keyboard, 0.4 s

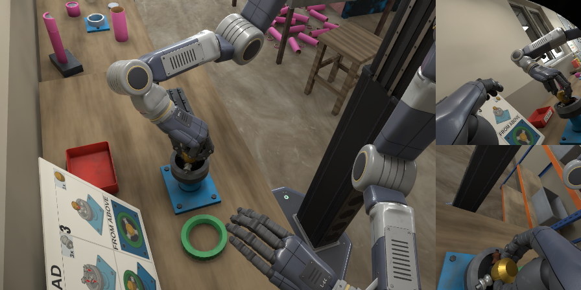R -25 623 523, -1 100 -1, 99 1 -10, 28, tips 17 25 124, 24 68 125, 6 68 125, -10 43 56, -22 42 51. L 108 555 266, -53 66 54, 58 74 -33, 96, tips 15 26 114, 21 -121 115, 4 -121 116, -13 -121 112, -29 -118 92. Base. Camera 761, 5 75 66, 100 -6 0

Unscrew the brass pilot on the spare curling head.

R> f1 w1 q33 x15 thumb -1 -1 0
